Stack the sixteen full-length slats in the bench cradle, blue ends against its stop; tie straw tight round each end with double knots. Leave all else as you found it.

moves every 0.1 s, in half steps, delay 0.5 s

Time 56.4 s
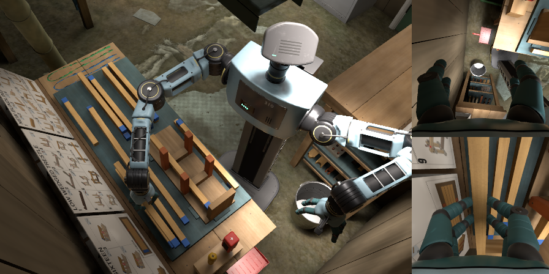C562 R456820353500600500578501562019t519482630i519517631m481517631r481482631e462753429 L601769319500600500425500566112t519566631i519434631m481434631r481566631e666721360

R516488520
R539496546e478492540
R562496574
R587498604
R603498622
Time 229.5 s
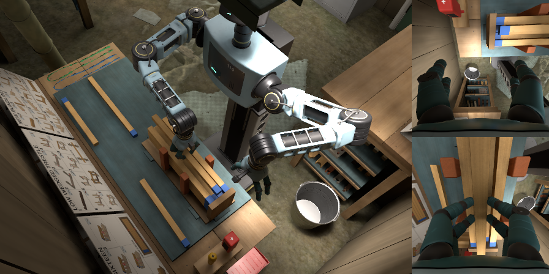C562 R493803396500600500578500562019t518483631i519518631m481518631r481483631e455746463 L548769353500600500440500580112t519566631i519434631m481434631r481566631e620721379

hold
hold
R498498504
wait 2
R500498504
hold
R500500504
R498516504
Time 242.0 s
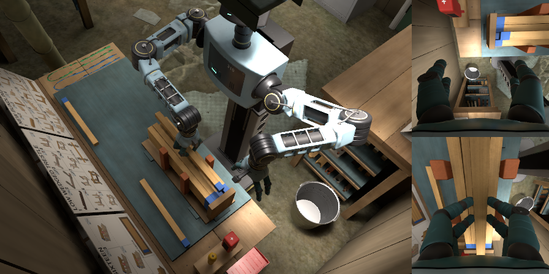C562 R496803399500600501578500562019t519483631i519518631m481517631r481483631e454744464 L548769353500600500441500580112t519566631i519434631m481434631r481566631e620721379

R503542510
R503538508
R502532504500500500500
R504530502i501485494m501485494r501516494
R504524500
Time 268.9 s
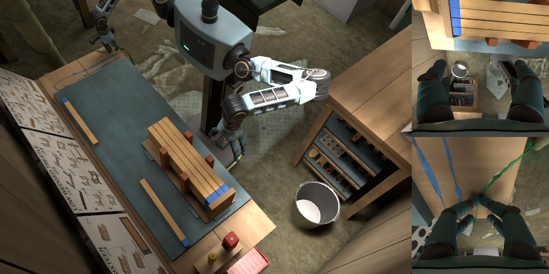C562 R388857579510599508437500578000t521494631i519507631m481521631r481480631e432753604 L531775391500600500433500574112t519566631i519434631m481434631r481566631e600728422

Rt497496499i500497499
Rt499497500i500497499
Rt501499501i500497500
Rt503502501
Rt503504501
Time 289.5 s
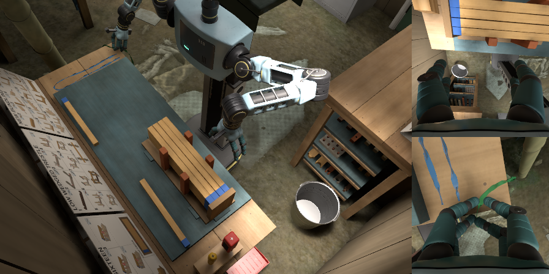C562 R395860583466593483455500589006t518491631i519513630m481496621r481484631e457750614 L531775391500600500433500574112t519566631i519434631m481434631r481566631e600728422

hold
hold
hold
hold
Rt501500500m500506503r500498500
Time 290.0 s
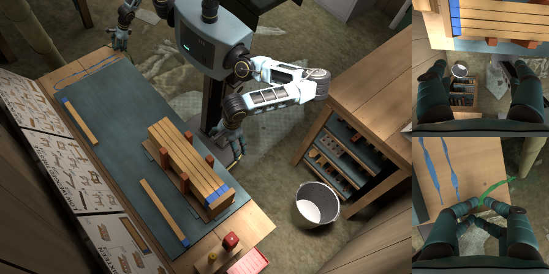C562 R395860583466593483455500589006t518491631i519513630m481496621r481484631e457750614 L531775391500600500433500574112t519566631i519434631m481434631r481566631e600728422

Rr500496500
Rt501499500m500506503
Rm500506503
Rt500498501m500506503r500495501
Rm500506503
Rt499498502m500506503
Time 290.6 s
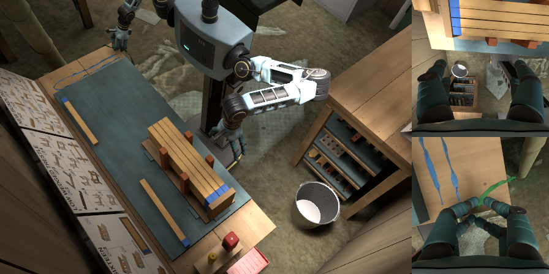C562 R395860583466593483455500589006t519491631i519513630m481498622r481484631e457750614 L531775391500600500433500574112t519566631i519434631m481434631r481566631e600728422

hold
hold
Rt499500499m500506502r500500501
Rt499499499m500506502r500501501
Rt499499498m500506502
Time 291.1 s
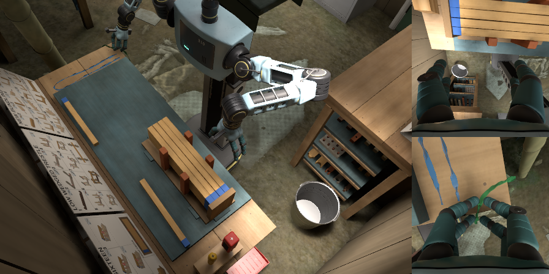C562 R395860584466593483455500589006t519491631i519513630m481507627r481483630e457750614 L531775391500600500433500574112t519566631i519434631m481434631r481566631e600728422

Rm500505502
Rt500499500r500499501
Rm500503501r500497501
Rt501500501r500495501
Rt501498501i500497501
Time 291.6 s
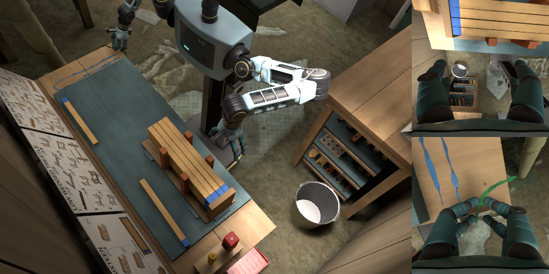C562 R395860583467593483455500589006t518491631i519513630m481514629r481484631e457750614 L531775391500600500433500574112t519566631i519434631m481434631r481566631e600728422

Rt501501501i500496499
Rt501503501i500495499
Rt500504501i500494498r500495501
hold
Rt499502500
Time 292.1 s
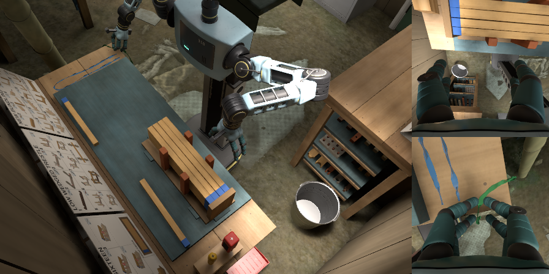C562 R395860583467593483455500589007t518490630i519513630m481518631r481484631e457750614 L531775391500600500433500574112t519566631i519434631m481434631r481566631e600728422

Rt498501499i500495498
hold
hold
hold
hold
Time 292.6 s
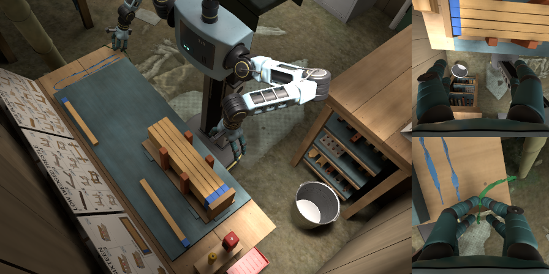C562 R395860583466593483455500589002t519491632i519509630m481518631r481483631e457750614 L531775391500600500433500574112t519566631i519434631m481434631r481566631e600728422

hold
hold
hold
hold
hold
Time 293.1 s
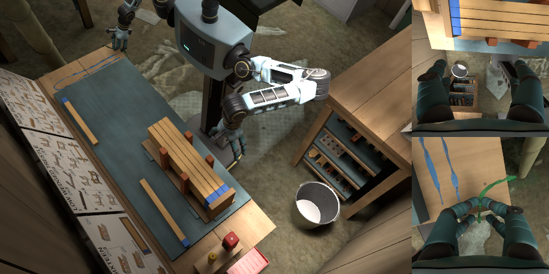C562 R395860583467593483455500589001t518491631i519508629m481518631r481482631e457749614 L531775391500600500433500574112t519566631i519434631m481434631r481566631e600728422

hold
hold
hold
hold
hold
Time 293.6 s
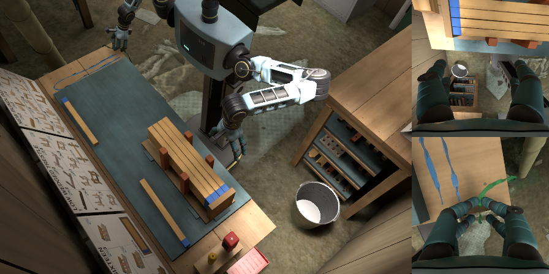C562 R395860583467593483455500589001t518491631i519508629m481518631r481482631e457749614 L531775391500600500433500574112t519566631i519434631m481434631r481566631e600728422

hold
hold
hold
hold
hold
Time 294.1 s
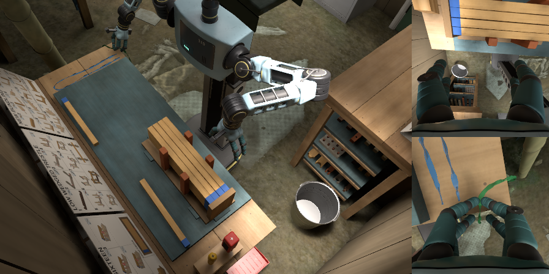C562 R395860583467593483455500589001t518491631i519508629m481518631r481482631e457749614 L531775391500600500433500574112t519566631i519434631m481434631r481566631e600728422

hold
hold
hold
hold
hold
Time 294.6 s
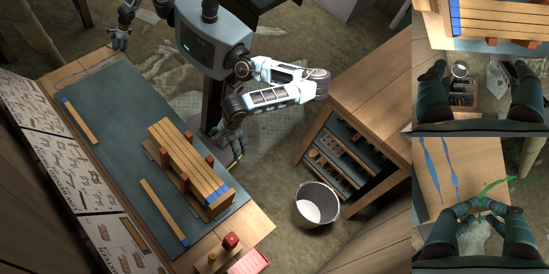C562 R395860583467593483455500589001t518491631i519508629m481518631r481482631e457749614 L531775391500600500433500574112t519566631i519434631m481434631r481566631e600728422

hold
hold
hold
hold
hold
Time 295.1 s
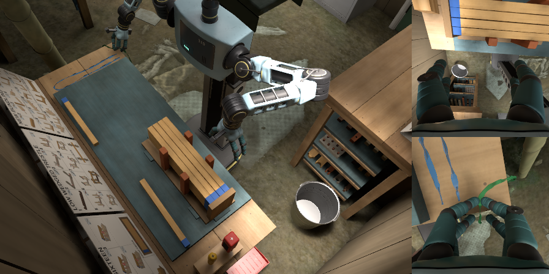C562 R395860583467593483455500589001t518491631i519508629m481518631r481482631e457749614 L531775391500600500433500574112t519566631i519434631m481434631r481566631e600728422

hold
hold
hold
hold
hold
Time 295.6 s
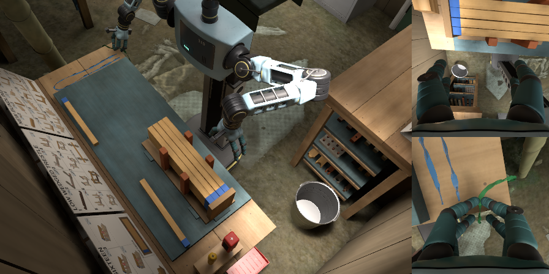C562 R395860583467593483455500589001t518491631i519508629m481518631r481482631e457749614 L531775391500600500433500574112t519566631i519434631m481434631r481566631e600728422

hold
hold
hold
hold
hold
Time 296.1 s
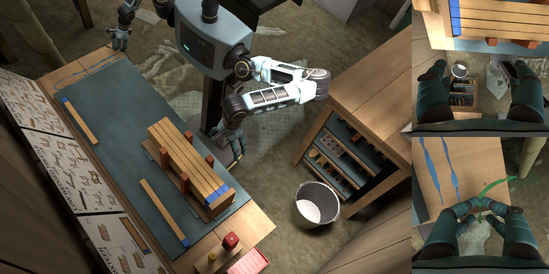C562 R395860583467593483455500589001t518491631i519508629m481518631r481482631e457749614 L531775391500600500433500574112t519566631i519434631m481434631r481566631e600728422

hold
hold
hold
hold
hold
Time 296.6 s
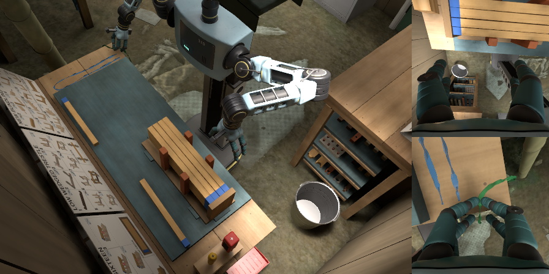C562 R395860583467593483455500589001t518491631i519508629m481518631r481482631e457749614 L531775391500600500433500574112t519566631i519434631m481434631r481566631e600728422

hold
hold
hold
hold
hold
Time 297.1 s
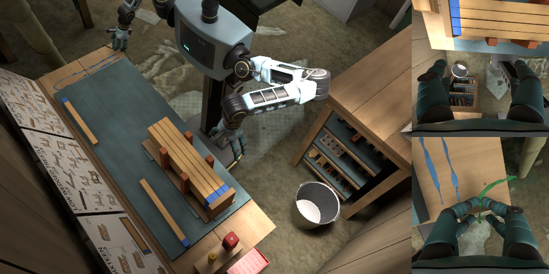C562 R395860583467593483455500589001t518491631i519508629m481518631r481482631e457749614 L531775391500600500433500574112t519566631i519434631m481434631r481566631e600728422

hold
hold
Rt500500499m500499500r500499500
Rt501499499m500493498
Rr500503501
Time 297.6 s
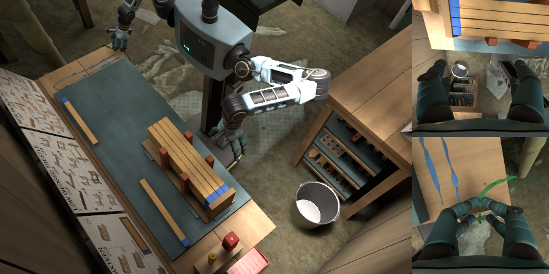C562 R395860583467593483455500589001t518491631i519508629m481518631r481482631e457749614 L531775391500600500433500574112t519566631i519434631m481434631r481566631e600728422

Ri500495499m500493498r500506498
Rt501501500m500494498r500506498
Rt501503500m500494498
Rt500504500m500494497r500503498
Rt499505500m500494497r500502499
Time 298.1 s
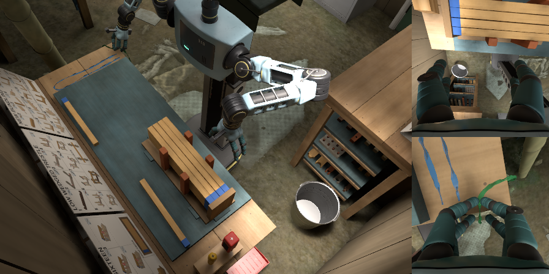C562 R395860583467593483455500589002t519490631i519507629m481515630r481483631e457749614 L531775391500600500433500574112t519566631i519434631m481434631r481566631e600728422

Rt498506499m500494497
Rm500494497r500502500
Rt498506498m500494497r500503499
Rt498506497r500504499
Rt498504497m500494497r500505498
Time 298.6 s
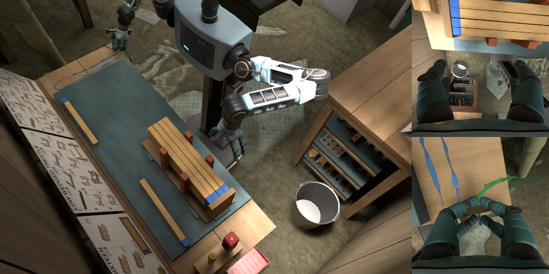C562 R395860583466593483455500589001t519490632i519507630m481507627r481488629e457750614 L531775391500600500433500574112t519566631i519434631m481434631r481566631e600728422

Rt499501498
Rt501499500
Rt502498501r500506498
Rt502497502
Rt503496502
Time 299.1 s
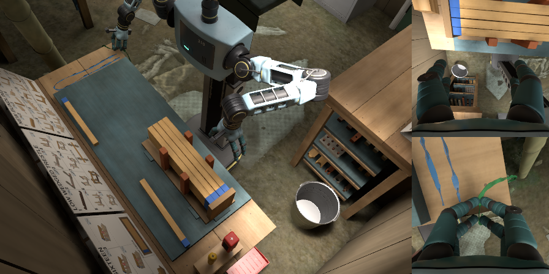C562 R395860583466593483455500589000t517492631i519507630m481505626r481488629e457750614 L531775391500600500433500574112t519566631i519434631m481434631r481566631e600728422

Rt503496502m500494497
Rt502496502
Rt500497501
Rt498499500i500499499
Rt497500499
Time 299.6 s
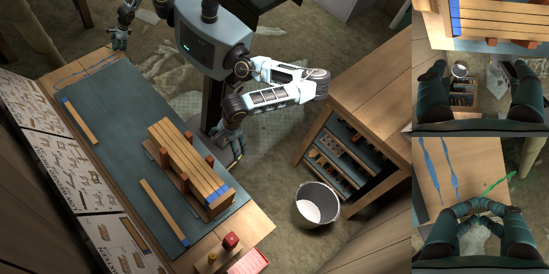C562 R395860583466593483455500589000t519491631i519505629m481505626r481488629e457750614 L531775391500600500433500574112t519566631i519434631m481434631r481566631e600728422

Rt497502498m500494497
Rt497503498
Rt497504499
Rt498504499
Rt500504500
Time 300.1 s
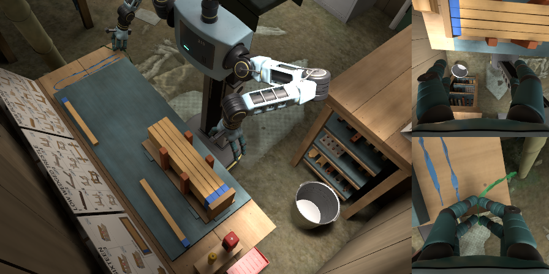C562 R395860583466593483455500589000t520489632i519504628m481505626r481488629e457750614 L531775391500600500433500574112t519566631i519434631m481434631r481566631e600728422

R498500502502500498500t502503501
R496500500507498489500t503502501
R492498499514496478500t503500501
R485496493522494462500t503499500m500494497
R481494490527492451500t502498499
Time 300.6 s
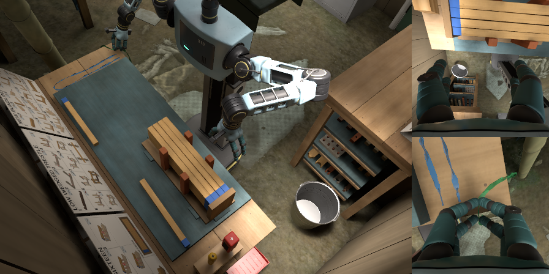C562 R395860583466593483455500589000t517491630i519504628m481505626r481488629e457750614 L531775391500600500433500574112t519566631i519434631m481434631r481566631e600728422

R481494488527490449500t500496499
R484494486524492455500t498496499
R489496487515494472500t497496500
Rt497498500
Rt498502501m500494497
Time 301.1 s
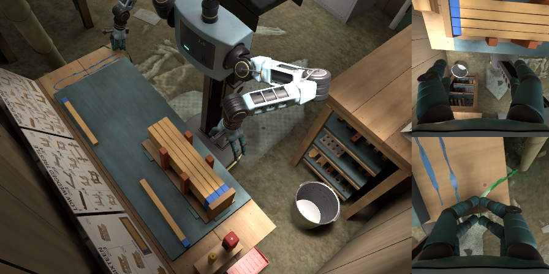C562 R394859583479597490453499588000t520492632i519505629m481504626r481488629e451748612 L531775391500600500433500574112t519566631i519434631m481434631r481566631e600728422

R502500500502500498500t499504501
Rt500504501
R500502502t502504501
Rt503504500
hold
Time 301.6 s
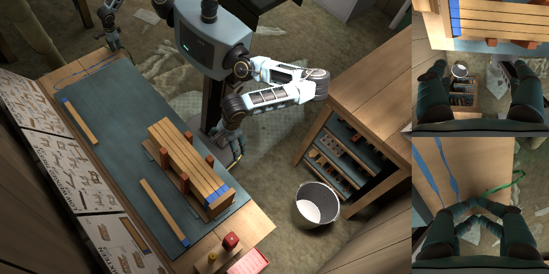C562 R392858582502600502449500586000t518488630i519503628m481504625r481488629e438749608 L530775391500600500433500574112t519566631i519434631m481434631r481566631e600728422

Rt503502498
Rt502500498
Rt500497499
Rt498497499
Rt497497500
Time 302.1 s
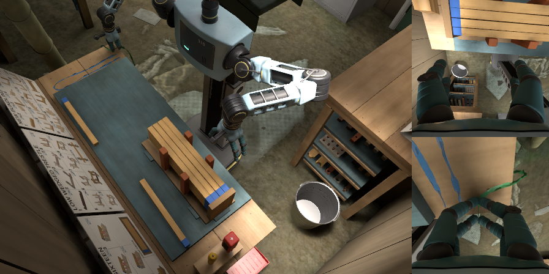C562 R392858581503600502449500586000t519492632i519505629m481503625r481488629e438749607 L531775391500600500433500574112t519566631i519434631m481434631r481566631e600728422

hold
Rt497499501
Rt498502501
Rt499504501
Rt501504501
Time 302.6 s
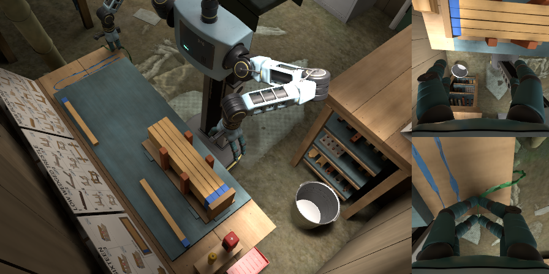C562 R392858582503600502449500586000t519490630i519504628m481503625r481488629e438749607 L531775391500600500433500574112t519566631i519434631m481434631r481566631e600728422

Rt503504501
Rt503503500
Rt503502499
Rt503504497i500501501m500501501r500495501
Rt501503498m500506503r500494502
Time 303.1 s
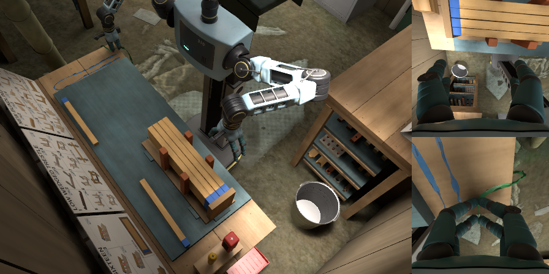C562 R392858581503600502449500586000t517491632i519504628m481503625r481488629e438749607 L531775391500600500433500574112t519566631i519434631m481434631r481566631e600728422

Rt500503498
Rt498503498m500506503
Rt497502498m500506502
Rt498501499m500506502
Rt499500500m500507502
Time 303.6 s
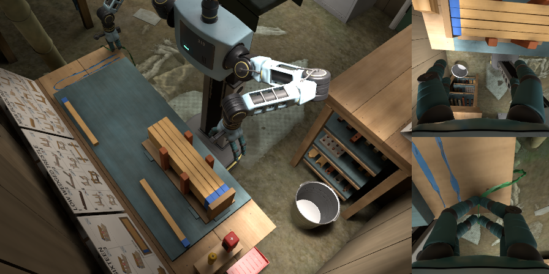C562 R392858582503600502449500586000t521493631i519506629m481503625r481487630e438749607 L531775391500600500433500574112t519566631i519434631m481434631r481566631e600728422

Rt500501500m500507502
hold
hold
hold
hold
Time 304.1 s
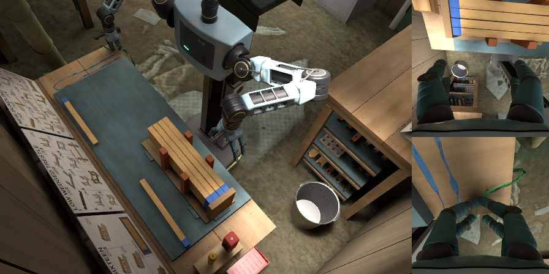C562 R392858582503600502449500586000t518493630i519506629m481512629r481482631e437749607 L531775391500600500433500574112t519566631i519434631m481434631r481566631e600728422

hold
R502502502495500507500
R507504505491500513500
R509506507485498526500t501501500
R513510511479498534500r500499500e561490524
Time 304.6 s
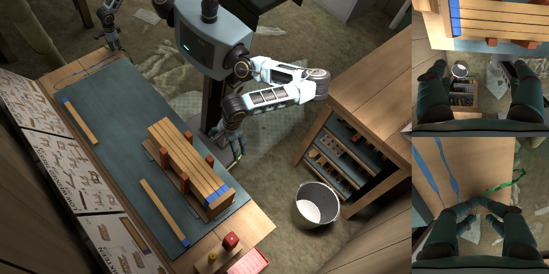C562 R392858582503600502449500586000t518493630i519506629m481518631r481482631e438749607 L531775391500600500433500574112t519566631i519434631m481434631r481566631e600728422

R515512512474498543500t500501500
R515516512472498543500r500499501
R513520513476498539500m500501501
R507520513481498530500
hold
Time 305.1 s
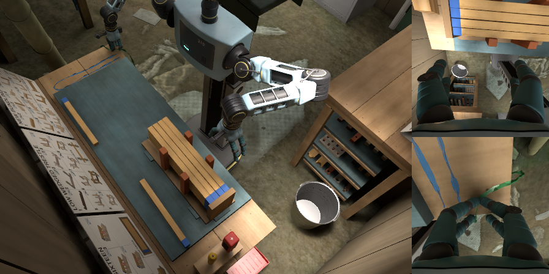C562 R392858582494600497449500586000t519492631i519506630m481518631r481483630e440748609 L531775391500600500433500574112t519566631i519434631m481434631r481566631e600728422

R497516506495498511500r500498501
hold
Rr500502499
Rr500501500
hold
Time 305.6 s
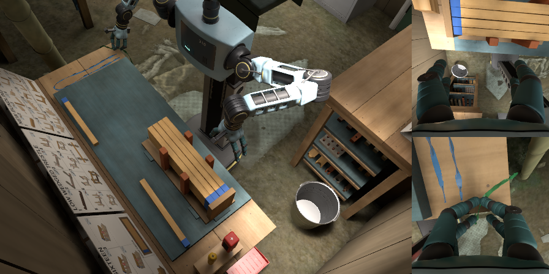C562 R395860583469593481448500585000t518492631i519507630m481519631r481484630e453747612 L532775391500600500433500574112t519566631i519434631m481434631r481566631e600728422

hold
hold
hold
hold
hold
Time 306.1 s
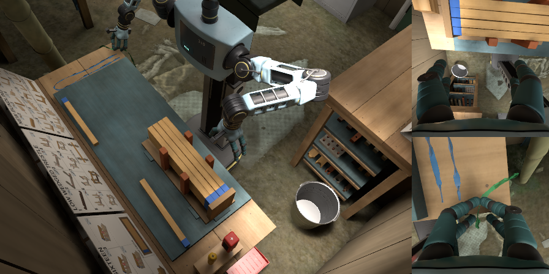C562 R395860583466592479447500585000t519493631i519507630m481519632r481484630e454748613 L531775391500600500433500574112t519566631i519434631m481434631r481566631e600728422

hold
hold
hold
hold
hold
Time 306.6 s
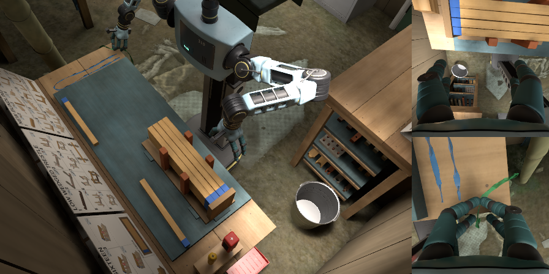C562 R395860583466592479447500585000t519493631i519507630m481519632r481484630e454748613 L531775391500600500433500574112t519566631i519434631m481434631r481566631e600728422

hold
hold
hold
R500502502500504500500
R502504502498508500500
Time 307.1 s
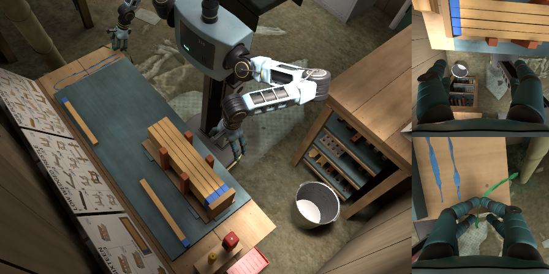C562 R395860583466592479447500585000t519493631i519507630m481519632r481484630e454748613 L531775391500600500433500574112t519566631i519434631m481434631r481566631e600728422

hold
hold
hold
hold
hold
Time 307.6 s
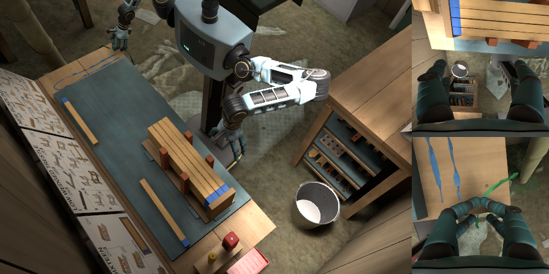C562 R395860583466592480448500585000t519493631i519507630m481519632r481484630e454748613 L531775391500600500433500574112t519566631i519434631m481434631r481566631e600728422

hold
hold
Rr500503501
hold
hold
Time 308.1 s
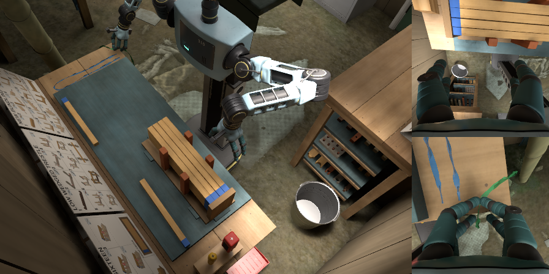C562 R395860583465591480450500587000t519493631i519507630m481519632r481485630e456749613 L531775391500600500433500574112t519566631i519434631m481434631r481566631e600728422

Rr500501500
Rr500499500
Rr500498500
hold
hold
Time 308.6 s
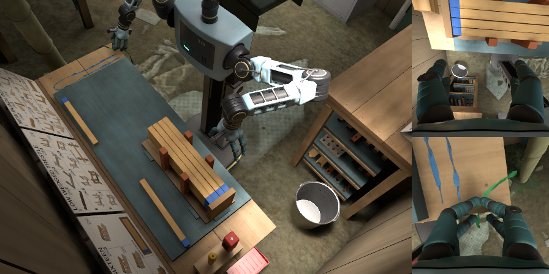C562 R395860583465591480450500587000t519493631i519507630m481519632r481487631e456749613 L531775391500600500433500574112t519566631i519434631m481434631r481566631e600728422

hold
hold
hold
hold
hold
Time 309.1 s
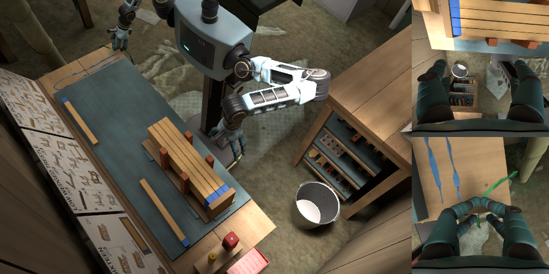C562 R395860583465591480450500587000t519493631i519507630m481519632r481486630e456749613 L531775391500600500433500574112t519566631i519434631m481434631r481566631e600728422

hold
hold
hold
hold
hold
